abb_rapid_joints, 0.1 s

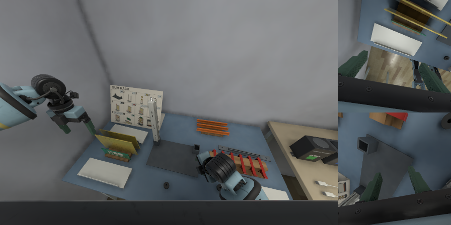R joints 12 20 -30 129 8 -97 105, 347 -156 126, 38 7 -92, -85 -36 -38, 56. L joints 92 66 -78 102 -89 99 -149, 423 389 309, -12 -2 -99, -8 -100 3, 110. Torso joints 499. Base. Head 0 43. Camera 121 1 708, 73 0 -69, 0 -100 0
T_ROB_R: MoveAbsJ [11.7,19.8,-30.0,129.0,7.9,-97.1,105.1], vmax, fine, tool0;
T_ROB_R: g_MoveTo 55.8;
T_ROB_L: MoveAbsJ [91.8,66.3,-77.8,102.1,-88.7,98.7,-148.9], vmax, fine, tool0;
T_ROB_L: g_MoveTo 110.0;
Set_torso [499.0];
Set_base [0.0,0.0,0.0];
Set_head [-0.1,43.5];

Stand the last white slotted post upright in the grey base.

T_ROB_R: MoveAbsJ [11.6,19.8,-30.1,129.1,7.8,-97.1,105.2], vmax, fine, tool0;
T_ROB_L: MoveAbsJ [91.8,66.3,-77.8,102.3,-88.8,98.6,-148.7], vmax, fine, tool0;
Set_base [8.7,3.6,-5.9];
